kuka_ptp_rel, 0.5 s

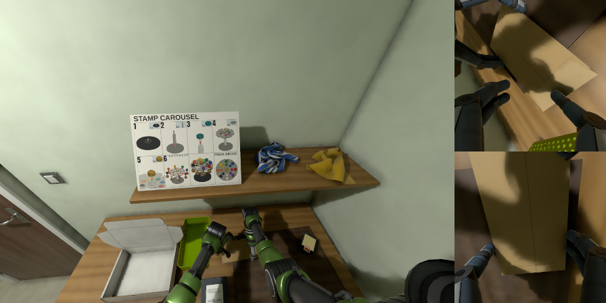R joints -3 21 53 2 -113 2, 500 -195 25, 1 0 -100, 100 2 1, 112, tips 0 -65 145, 12 64 147, -12 64 147. L joints -30 13 70 -3 -89 -25, 515 -64 61, 31 -46 -83, -47 69 -56, 65, tips 0 42 146, 12 -40 147, -12 -40 147. Torso joints 827. Base. Camera 121 -13 1000, 81 -10 -58, -13 -99 0

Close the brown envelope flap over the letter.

R: PTP_REL {A1 -0.11, A2 0.03, A3 0.25, A4 0.08, A5 -0.26, A6 0.12}
R: GRIP(121.2)
R: SET_thumb({thumb_x 0.0, thumb_y -18.8, thumb_z -3.0})
R: SET_index({index_x 0.0, index_y 15.8, index_z -2.0})
R: SET_middle({middle_x 0.0, middle_y 15.8, middle_z -2.1})
L: PTP_REL {A1 0.68, A2 -0.76, A3 -0.50, A4 -0.08, A5 1.30, A6 -0.61}
L: GRIP(44.4)
L: SET_thumb({thumb_x 0.0, thumb_y -10.7, thumb_z -0.2})
L: SET_index({index_x 0.0, index_y 9.3, index_z -0.2})
L: SET_middle({middle_x 0.0, middle_y 9.3, middle_z -0.2})
